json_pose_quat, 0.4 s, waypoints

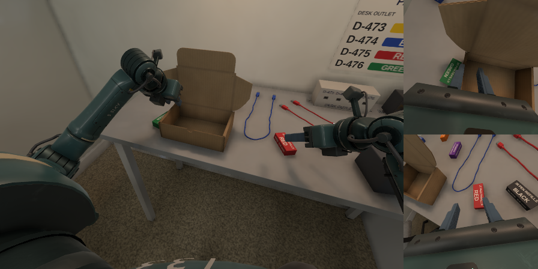R 550 -31 88, 51 54 -67, 65 -75 -12, 54. L 533 364 102, 63 8 -77, 13 -99 1, 29. Base. Camera 105 38 413, 67 34 -65, 46 -89 0
{"right": {"position": [0.550, -0.031, 0.088], "rotation": [0.189, -0.866, -0.295, -0.357], "gripper": 0.054}, "left": {"position": [0.533, 0.364, 0.102], "rotation": [0.018, -0.939, -0.064, -0.336], "gripper": 0.029}, "base": [0.000, 0.000, 0.000]}

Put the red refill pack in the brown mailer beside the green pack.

{"right": {"position": [0.558, -0.028, 0.081], "rotation": [0.159, -0.876, -0.288, -0.352]}, "left": {"position": [0.522, 0.382, 0.096], "rotation": [0.012, -0.946, -0.043, -0.322], "gripper": 0.044}}
